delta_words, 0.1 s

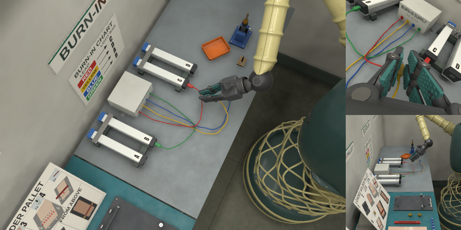R 112 1205 526, -82 57 -1, -1 0 100, 12. Camera 1307, -1 94 35, 100 2 0

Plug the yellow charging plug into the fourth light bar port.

R right 7 down 4 away 51 cw 8 close 12
